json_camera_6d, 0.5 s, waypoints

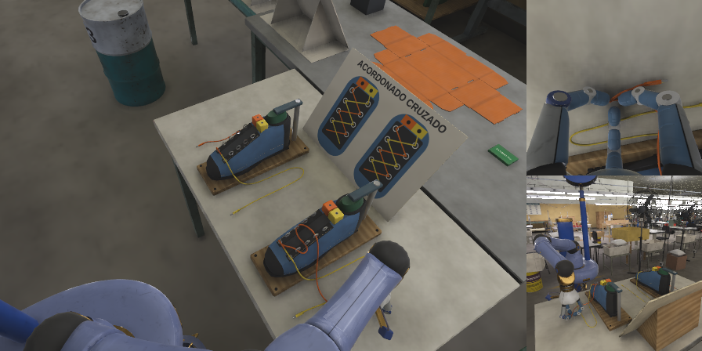R 225 309 836, 0 61 79, -94 -27 21, 15, tips 0 -16 133, 13 7 133, -13 8 132. Base. Camera 856, 0 -61 -79
{"arm": {"position": [0.225, 0.309, 0.836], "rotation": [-0.342, 0.741, -0.578, -0.940, -0.271, 0.209], "gripper": 0.015, "thumb": [0.000, -0.016, 0.133], "index": [0.013, 0.007, 0.133], "middle": [-0.013, 0.008, 0.132]}, "base": [0.000, 0.000, 0.000]}

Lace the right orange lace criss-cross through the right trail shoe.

{"arm": {"position": [0.223, 0.301, 0.825], "rotation": [-0.383, 0.729, -0.568, -0.924, -0.303, 0.234], "gripper": 0.016, "thumb": [0.000, -0.016, 0.133], "index": [0.014, 0.007, 0.133], "middle": [-0.014, 0.008, 0.132]}, "base": [0.000, 0.000, 0.000]}
